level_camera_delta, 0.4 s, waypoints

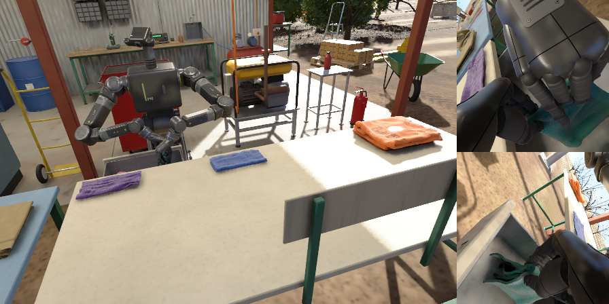R -406 739 1360, 16 95 -28, 96 -8 26, 5, tips 12 30 124, 21 49 125, 3 51 127, -12 48 122, -27 88 110. L -382 739 1271, 8 99 -13, 97 -5 26, 4, tips 16 -31 125, 22 -51 126, 4 -51 127, -12 -47 121, -28 -87 110. Base. Camera 1516, -3 48 88, 100 6 0

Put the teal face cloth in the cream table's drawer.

R450545487502500495495t509546476i498477488m503483491r500499500l500500500 L450545487502500495496t506454475i496526486m501517491r500500500l500499500 B500500500
